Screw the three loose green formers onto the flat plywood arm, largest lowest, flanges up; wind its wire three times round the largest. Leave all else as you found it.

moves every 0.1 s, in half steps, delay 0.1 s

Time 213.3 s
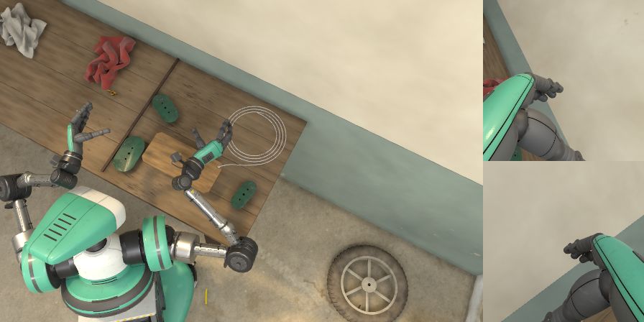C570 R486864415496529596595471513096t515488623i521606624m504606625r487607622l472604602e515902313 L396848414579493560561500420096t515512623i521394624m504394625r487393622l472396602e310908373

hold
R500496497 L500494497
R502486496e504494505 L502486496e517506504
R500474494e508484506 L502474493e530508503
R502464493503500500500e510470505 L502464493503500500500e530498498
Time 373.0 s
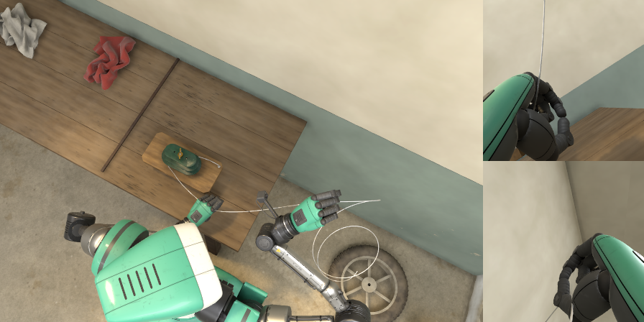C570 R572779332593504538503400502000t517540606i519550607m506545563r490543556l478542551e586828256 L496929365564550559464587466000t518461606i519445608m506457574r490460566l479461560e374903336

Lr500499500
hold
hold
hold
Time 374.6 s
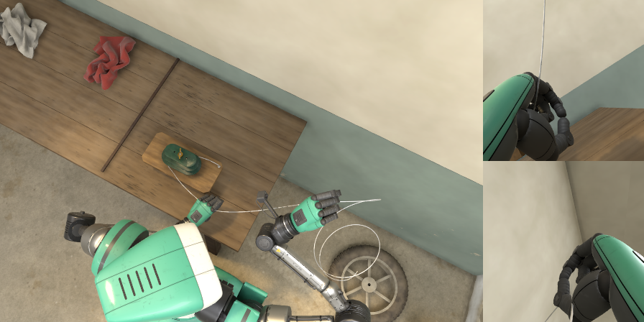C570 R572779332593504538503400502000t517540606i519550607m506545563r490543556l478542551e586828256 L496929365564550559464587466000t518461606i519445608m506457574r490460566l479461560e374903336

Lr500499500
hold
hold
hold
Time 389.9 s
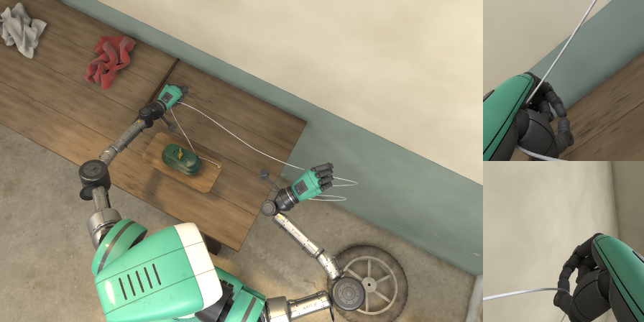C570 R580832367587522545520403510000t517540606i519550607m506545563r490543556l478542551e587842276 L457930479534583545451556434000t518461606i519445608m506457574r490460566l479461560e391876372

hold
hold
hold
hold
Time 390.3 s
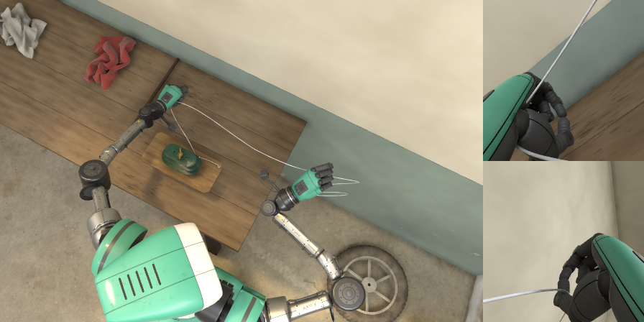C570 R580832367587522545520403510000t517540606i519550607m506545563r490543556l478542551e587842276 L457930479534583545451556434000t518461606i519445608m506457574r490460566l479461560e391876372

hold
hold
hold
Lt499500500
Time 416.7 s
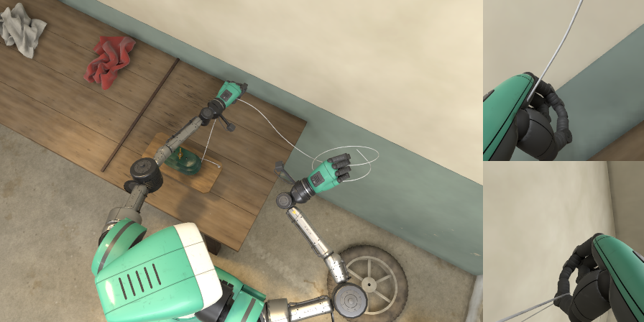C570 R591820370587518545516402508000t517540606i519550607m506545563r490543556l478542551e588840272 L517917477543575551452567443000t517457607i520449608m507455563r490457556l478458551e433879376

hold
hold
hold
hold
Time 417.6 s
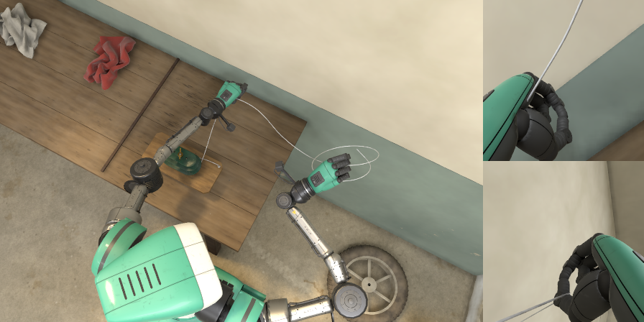C570 R591820370587518545516402508000t517540606i519550607m506545563r490543556l478542551e588840272 L517917477543575551452567443000t517457607i520449608m507455563r490457556l478458551e433879376

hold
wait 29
R494504500 L477500507500498500500
R489512499498500501500 L449502515
R483520499 L419506523
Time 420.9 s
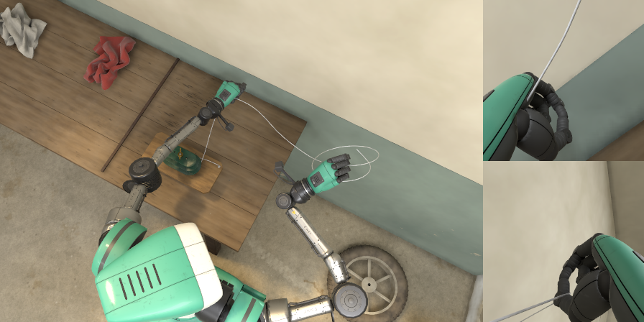C570 R590821370587519545517402509000t517540606i519550607m506545563r490543556l478542551e588840273 L512917479542575551452567443000t517457607i520449608m507455563r490457556l478458551e429879376

R479522497500500503500 L405508525
R478524496498500504500 L395512523498498501500
R479524494 L393516517497498503500
R481524493 L392520507495498504500
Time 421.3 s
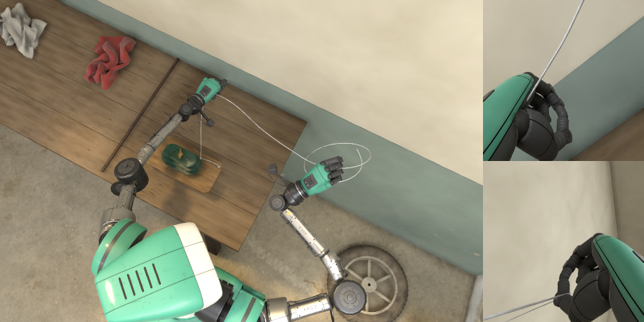C570 R585826370587521545519402510000t517540606i519550607m506545563r490543556l478542551e588841274 L491920484541575551452566442000t517457607i520449608m507455563r490457556l478458551e416882376

R481524493500502503500 L392528499493500504500
R482522492 L396532490490500506500
R485518492498500501500e498496504 L399534482488500508500
R488514492e500496500 L403536471489498509500
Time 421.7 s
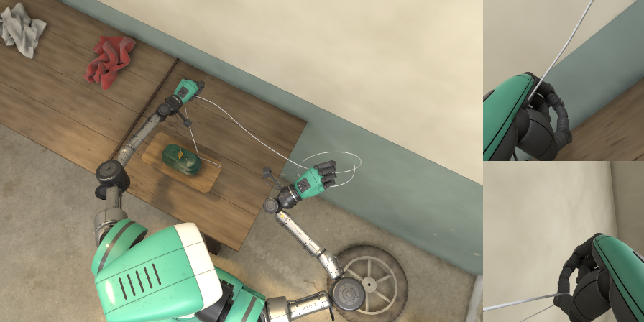C570 R582831368587522544520402510000t517540606i519550607m506545563r490543556l478542551e587842276 L469927482537580546450559437000t517457607i520449608m507455563r490457556l478458551e400881374

R491510492 L405536461489498509500
R495508497 L407532454490496506500
L410528446490494506500
R503498500 L415524436491492505500
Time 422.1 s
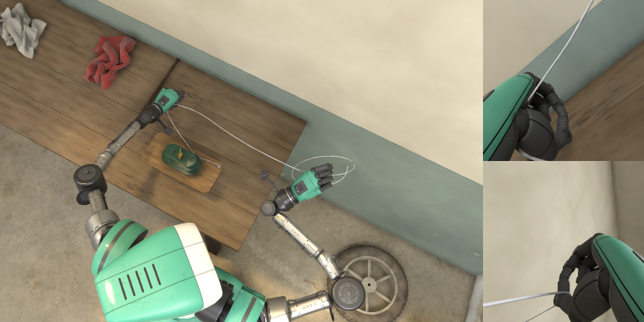C570 R580833367587522545520403510000t517540606i519550607m506545563r490543556l478542551e587842276 L448934472531585542449552431000t517457607i520449608m507455563r490457556l478458551e382877367

R506492498 L418518428494492502500
R509488495 L426512421498490501500
R510488494 L433504420500490500500
R508488493 L448500431502492499500
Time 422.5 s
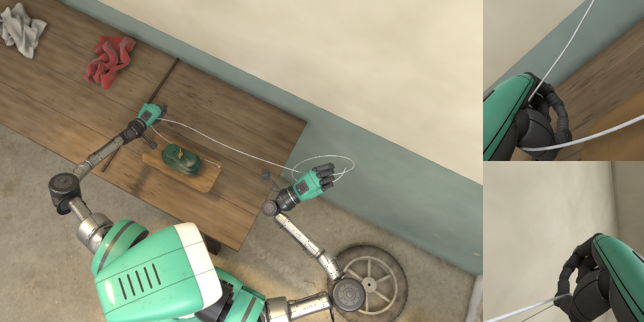C570 R582831367587522544520403510000t517540606i519550607m506545563r490543556l478542551e588842275 L432937456526587543454550427000t517457607i520449608m507455563r490457556l478458551e365870356

R506490495 L464498447503494497500
L482498470
hold
hold
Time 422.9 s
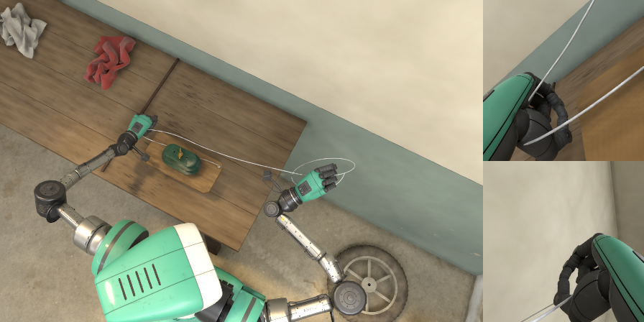C570 R583830366587522545520403510000t517540606i519550607m506545563r490543556l478542551e588842274 L427937449526586545457551426000t517457607i520449608m507455563r490457556l478458551e360866351

hold
hold
hold
hold
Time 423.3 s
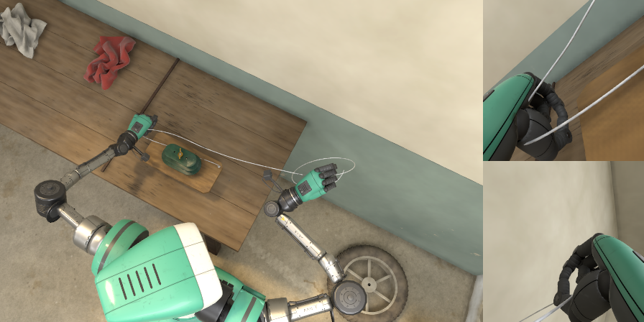C570 R583830366587522545520403510000t517540606i519550607m506545563r490543556l478542551e588842274 L427937449526586544457551426000t517457607i520449608m507455563r490457556l478458551e360866351

R500498500
L502498499500500500500
R499498498
hold
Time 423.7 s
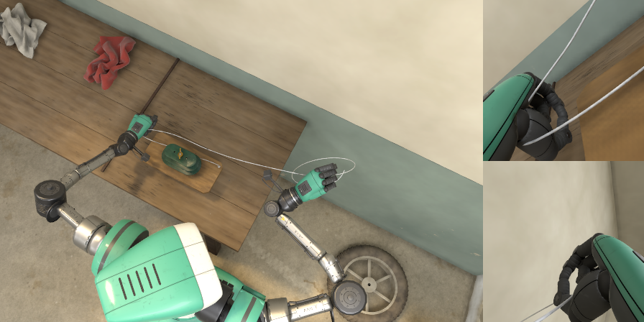C570 R583830366587522545520403510000t517540606i519550607m506545563r490543556l478542551e588842274 L427937449525586545457551426000t517457607i520449608m507455563r490457556l478458551e360866351

hold
hold
hold
hold
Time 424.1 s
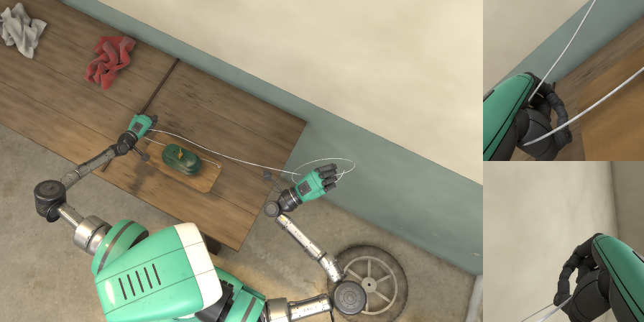C570 R582830366587522545520403510000t517540606i519550607m506545563r490543556l478542551e588842274 L427937449525586545457551426000t517457607i520449608m507455563r490457556l478458551e360866351

hold
hold
hold
hold
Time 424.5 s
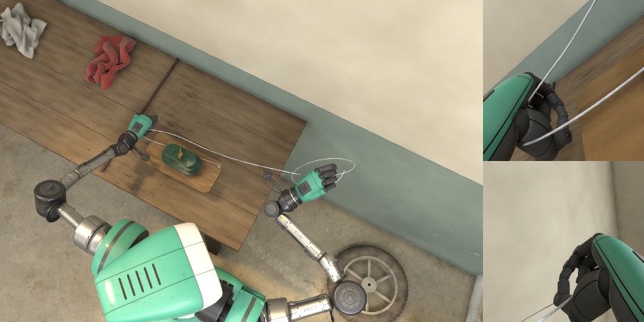C570 R583830366587522545520403510000t517540606i519550607m506545563r490543556l478542551e588842274 L427937449525586545457551426000t517457607i520449608m507455563r490457556l478458551e360866351

hold
hold
hold
hold
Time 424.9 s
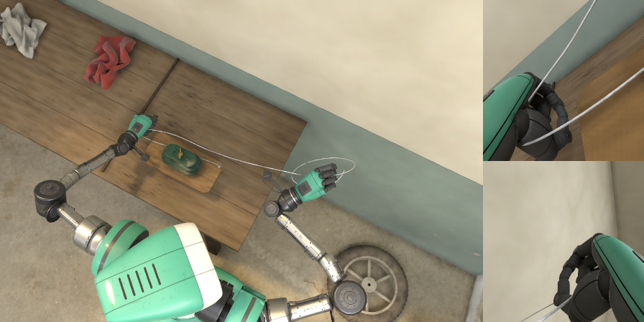C570 R583830366587522545520403510000t517540606i519550607m506545563r490543556l478542551e588842274 L427937449525586545457551426000t517457607i520449608m507455563r490457556l478458551e360866351

hold
hold
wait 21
R496488493 L494484490507496496500
R491474487 L489466475516494491500
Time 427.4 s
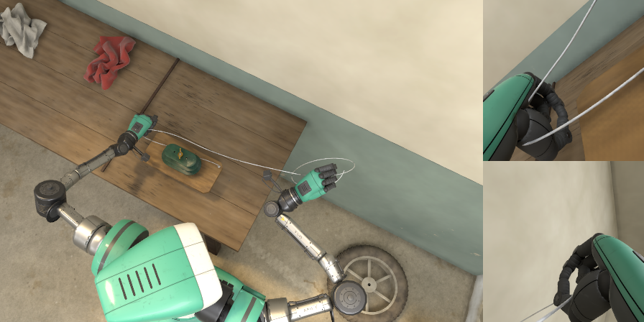C570 R582829366587522544520403510000t517540606i519550607m506545563r490543556l478542551e588842273 L427936449525586545457552426000t517457607i520449608m507455563r490457556l478458551e360865350

R489462478 L487450461524492487500
R488456471502500499500 L489444451528490483500
R489456467e501482480 L494448444531490484500e492466491
R495458467500502500500e501482477 L500454442534492484500e493470492
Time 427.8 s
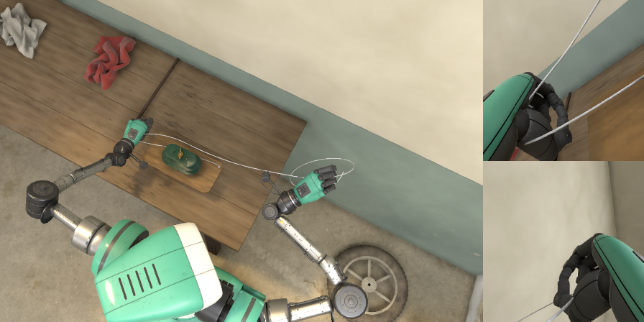C570 R580821361587522545519402510000t517540606i519550607m506545563r490543556l478542551e588839270 L424926441529573561468568434000t517457607i520449608m507455563r490457556l478458551e356854347

R499458466e502488475 L505456445536494484500
R501464465500502500500e502492472 L509468444535494485500
R504464462502502499500 L516464446536496484500
R508470458500502497500 L521470445535500485500
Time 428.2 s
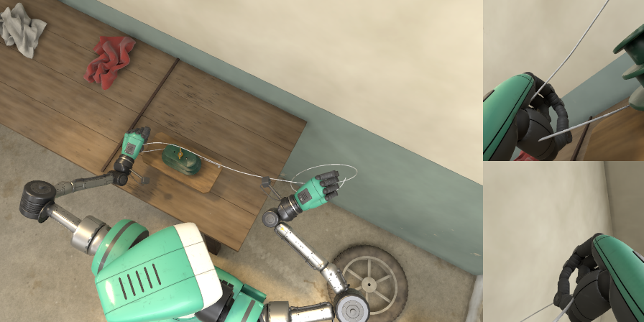C570 R580813354587522544519402509000t517540606i519550607m506545563r490543556l478542551e588837264 L426916430531552580480586452000t517457607i520449608m507455563r490457556l478458551e356854346

R510468454502502499500 L528468444535504485500
R510470451502504499500 L532472440535506485500
R507468444 L540476428531512486500
R501464441500502497500 L548482415525518489500
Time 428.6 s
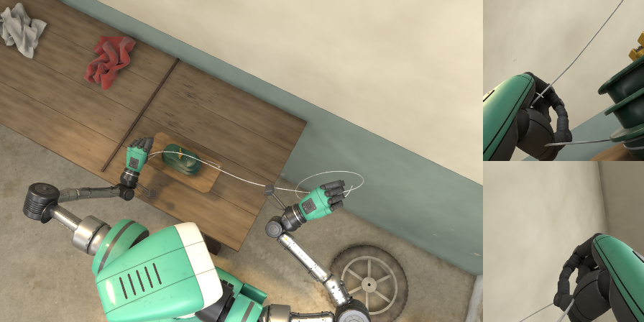C570 R582807344589520542518402508000t517540606i519550607m506545563r490543556l478542551e589838255 L432909418537526589489596476000t517457607i520449608m507455563r490457556l478458551e357862346

R492462443502502496500 L554490407513520494500
R488462450502504496500 L559502406502522499500
R490464464502504496500 L565512414494518502500
R494464478502502496500 L570522422490516506500
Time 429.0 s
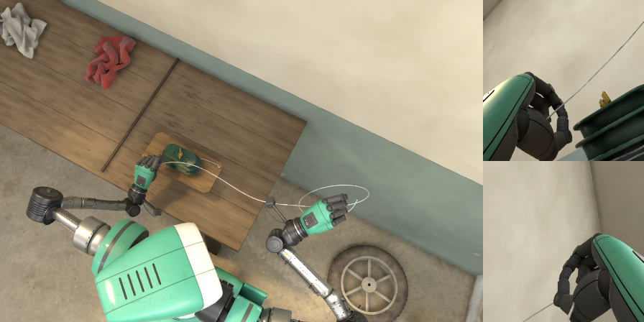C570 R581799333590517540516402507000t517540606i519550607m506545563r490543556l478542551e588838249 L444907399550518585491598485000t517457607i520449608m507455563r490457556l478458551e357867345

R499466490502502496500 L571528432488512508500
R498464494502502496500e497484503 L569528439488510508500
R495466497503502495500e497482505 L563528445488508508500
R492466497503502495500 L557526450488508508500
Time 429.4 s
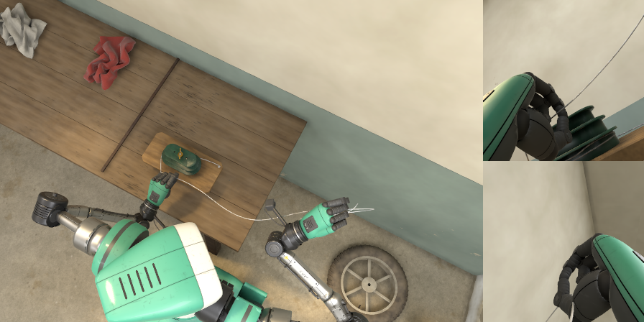C570 R580791330591514539513401506000t517540606i519550607m506545563r490543556l478542551e588835249 L459913384555527579485596478000t517457607i520449608m507455563r490457556l478458551e359877343

R489470499502502496500 L554528455488508508500
R487468501502502496500 L555526460489508509500
R484470500503500495500 L555526460489508509500
R482472500503500495500 L555524460491508508500e524542495
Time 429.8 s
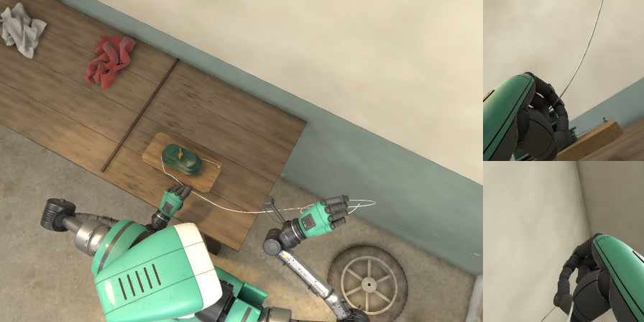C570 R578784330592510538510401504000t517540606i519550607m506545563r490543556l478542551e587832252 L471920375557537573477593471000t517457607i520449608m507455563r490457556l478458551e363887341

R480474499502502496500 L558524463491510508500e527542498
R483476499502502496500 L560524466491510508500e529542496
R486484505503500495500 L562522467491510508500
R490488506503500495500 L563518469491510508500
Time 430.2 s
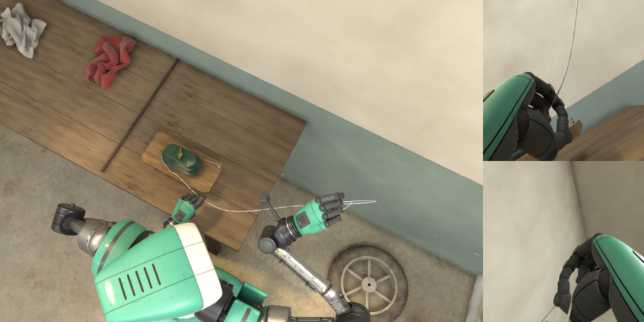C570 R574779330592507538506400502000t517540606i519550607m506545563r490543556l478542551e586829256 L484925367559545567470590467000t517457607i520449608m507455563r490457556l478458551e370897340

R494496508 L564516473492512507500
R496502511500500497500 L567514476494512505500
R499508514 L571512481494512505500
R502514514 L572510485495512507500
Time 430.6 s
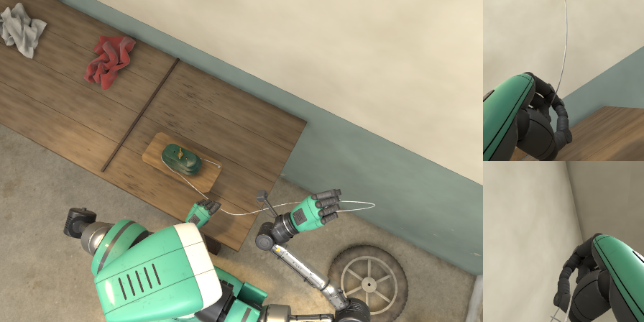C570 R572779333593504538503400501000t517540606i519550607m506545563r490543556l478542551e586828258 L498929361562550560464586465000t517457607i520449608m507455563r490457556l478458551e378905339

R505518514 L573508489497510505500
R505520514 L574508494498510504500e556530507
R505520514 L574506499497510503500e557526511
R505522512 L575506504495508504500e559524510
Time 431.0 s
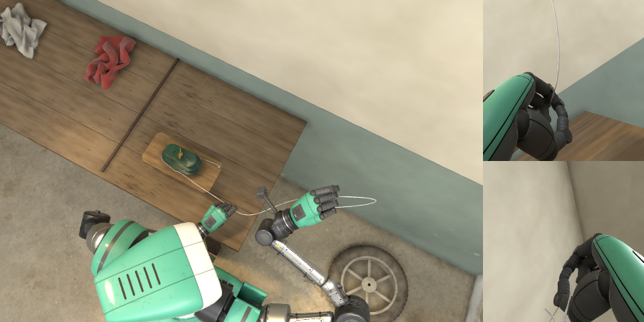C570 R573782336592504538503400501000t517540606i519550607m506545563r490543556l478542551e587829260 L513930359565554554459584466000t517457607i520449608m507455563r490457556l478458551e390912340

R505524512 L577506509497508505500
R506524510 L580504518497508505500
R510526515 L583504531497504505500
R516526518e501506502 L586504544497502505500
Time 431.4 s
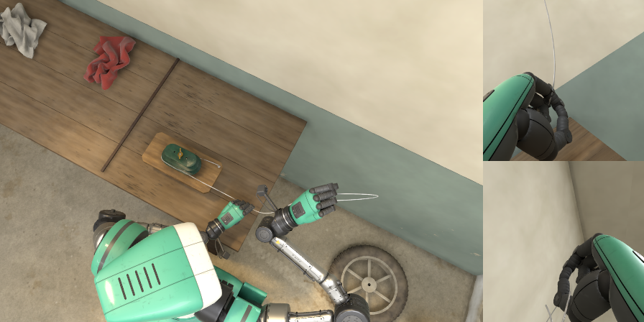C570 R573788339592504538503400501000t517540606i519550607m506545563r490543556l478542551e587831261 L529932362566557548454582466000t517457607i520449608m507455562r490457556l478458551e404916342

R528528523e503508495 L585502561497500505500
R537524524 L576500569497498505500
R529516517 L548500549
hold
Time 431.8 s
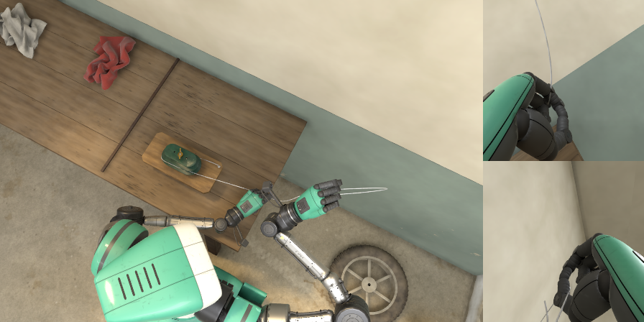C570 R579793344593504538503400501000t517540606i519550607m506545563r490543556l478542551e588833260 L546932374565560547452580464000t517457607i520449608m507455562r490457556l478458551e418915346

hold
hold
L501502502
hold
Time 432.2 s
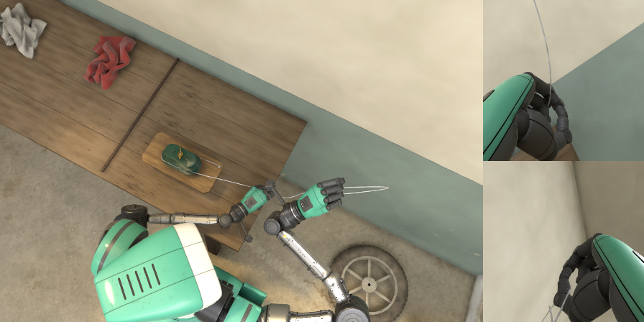C570 R579793344592504538503400501000t517540606i519550607m506545563r490543556l478542551e588833260 L546932375565560547452580464000t517457607i520449608m507455562r490457556l478458551e418915346

hold
hold
hold
hold
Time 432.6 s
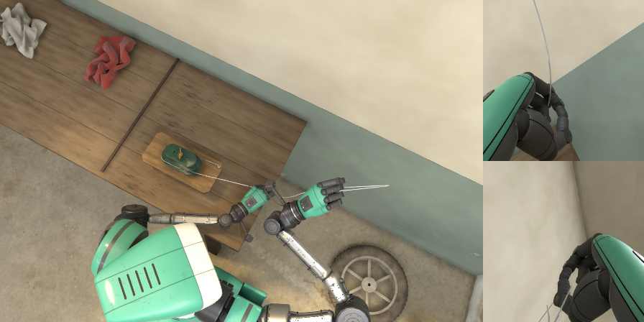C570 R579793344592504538503400501000t517540606i519550607m506545563r490543556l478542551e588833260 L546932375564560547452580464000t517457607i520449608m507455562r490457556l478458551e418915346

hold
hold
hold
hold
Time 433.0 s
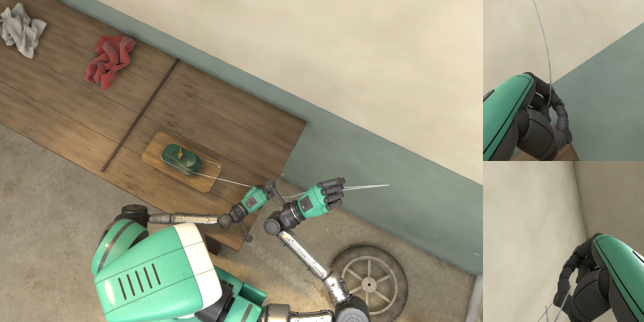C570 R579793344592504538503400501000t517540606i519550607m506545563r490543556l478542551e588833260 L546932375564560547452580464000t517457607i520449608m507455562r490457556l478458551e418915346

hold
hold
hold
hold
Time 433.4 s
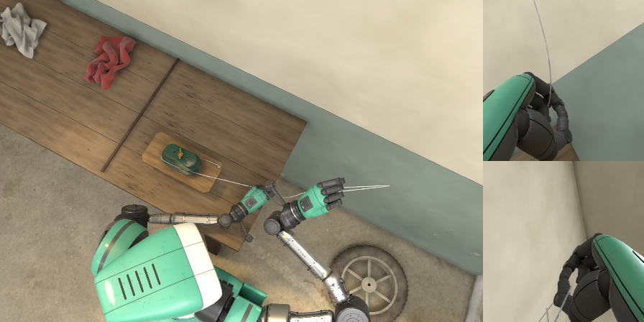C570 R579793344592504538503400501000t517540606i519550607m506545563r490543556l478542551e588833260 L546932375564560547452580464000t517457607i520449608m507455562r490457556l478458551e418915346

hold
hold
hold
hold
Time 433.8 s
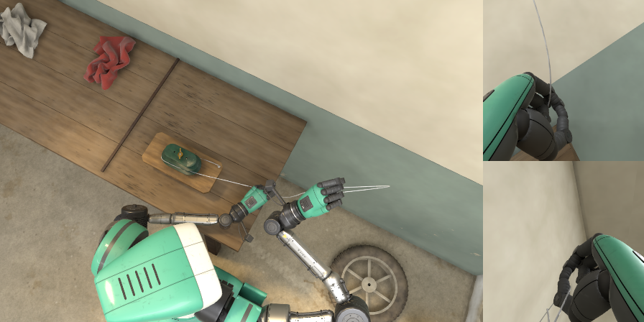C570 R579793344592504538503400501000t517540606i519550607m506545563r490543556l478542551e588833260 L546932375564560547452580464000t517457607i520449608m507455562r490457556l478458551e418915346

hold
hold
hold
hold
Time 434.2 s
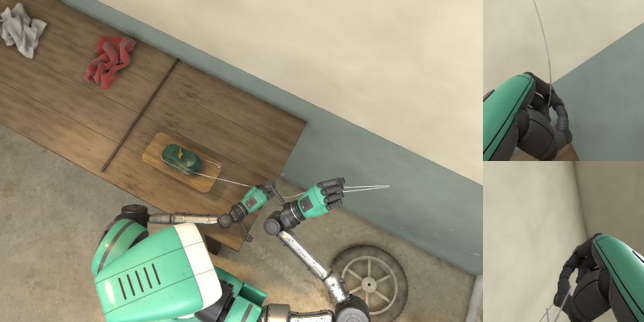C570 R579793344592504538503400501000t517540606i519550607m506545563r490543556l478542551e588833260 L546932375564560547452580464000t517457607i520449608m507455562r490457556l478458551e418915346

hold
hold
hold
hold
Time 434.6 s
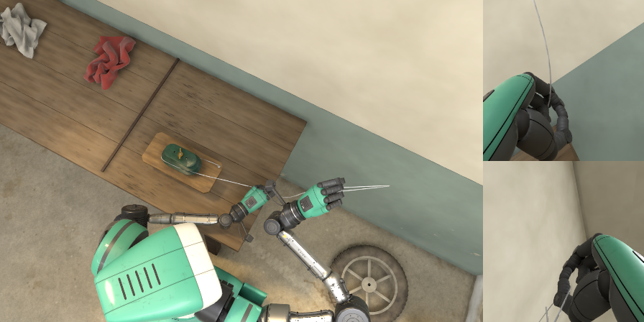C570 R579793344592504538503400501000t517540606i519550607m506545563r490543556l478542551e588833260 L546932375564560547452580464000t517457607i520449608m507455562r490457556l478458551e418915346

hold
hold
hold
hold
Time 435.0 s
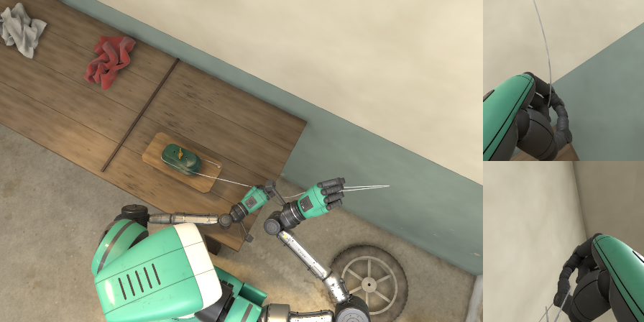C570 R579793344592504538503400501000t517540606i519550607m506545563r490543556l478542551e588833260 L546932375564560547452580464000t517457607i520449608m507455562r490457556l478458551e418915346

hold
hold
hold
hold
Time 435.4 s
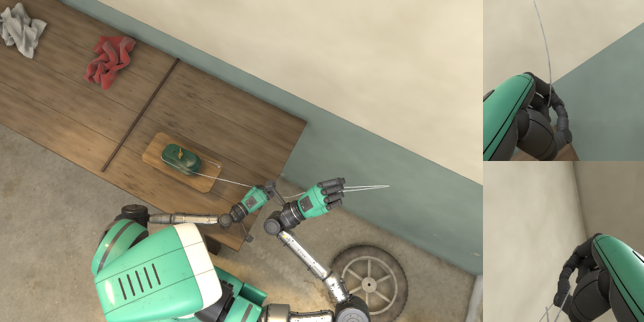C570 R579793344592504538503400501000t517540606i519550607m506545563r490543556l478542551e588833260 L547932375564560547452580464000t517457607i520449608m507455562r490457556l478458551e418915346

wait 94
R498498494 L495504483
R494496490 L493506461
R488494484 L485508441502500499500
R486492481 L481508426503502497500
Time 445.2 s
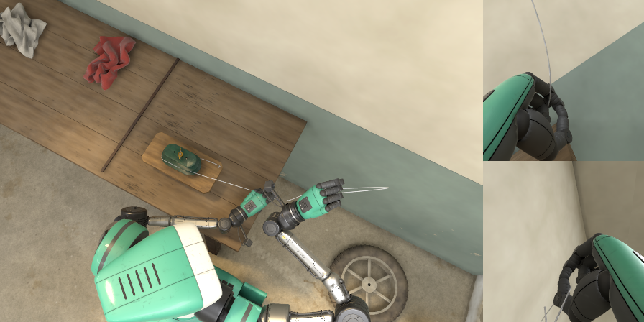C570 R578793342592504538503400502000t517540606i519550607m506545563r490543556l478542551e588833260 L545933368565560547452580464000t517457607i520449608m507455562r490457556l478458551e416917343

R484492479 L476510420e478512474
R486492481 L471510422502500499500
R487494482 L470508433
R488494484 L471508443502500499500
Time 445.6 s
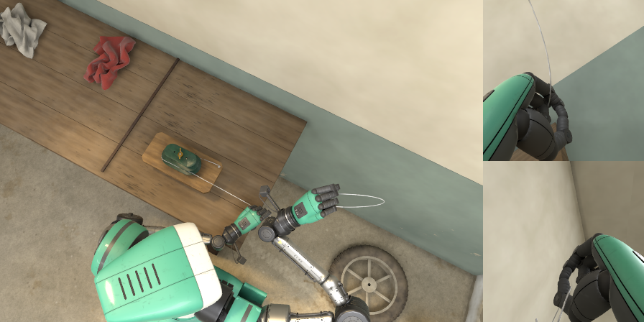C570 R574791338592504538503400502000t517540606i519550607m506545563r490543556l478542551e588832259 L539934352566558547453581465000t517457607i520449608m507455562r490457556l478458551e411919337

R489496488 L476506454
R495498491 L481506466
L490502482
R502500499 L496502493
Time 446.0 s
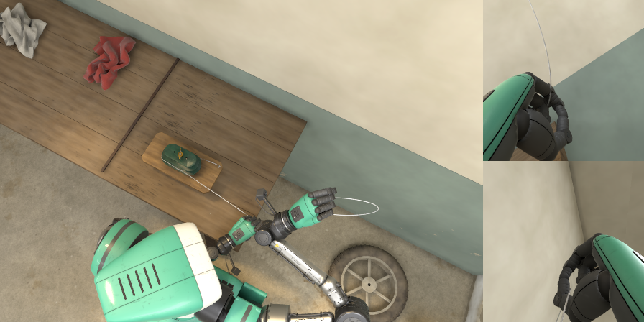C570 R573791337592504538503400501000t517540606i519550607m506545563r490543556l478542551e587832259 L535935345567558547453582466000t517457607i520449608m507455562r490457556l478458551e408920334

hold
hold
hold
hold
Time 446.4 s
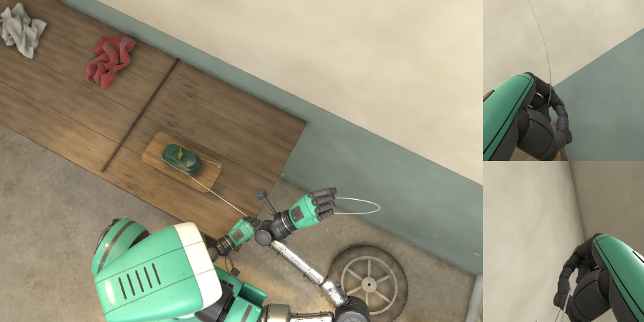C570 R573791337592504538503400501000t517540606i519550607m506545563r490543556l478542551e587832259 L535935345567558547453582466000t517457607i520449608m507455563r490457556l478458551e408920334

hold
R503500497
hold
hold
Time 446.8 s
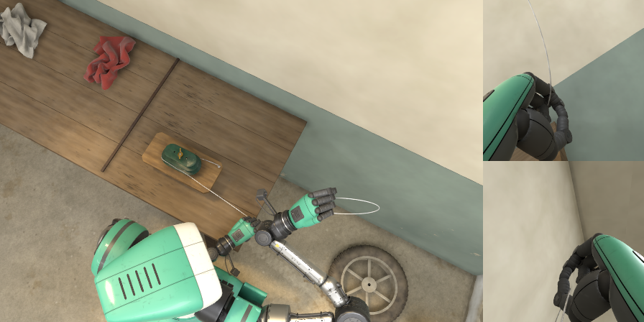C570 R573791336592504538503400502000t517540606i519550607m506545563r490543556l478542551e588832259 L535935345567558547453582466000t517457607i520449608m507455563r490457556l478458551e408920334

hold
hold
hold
hold
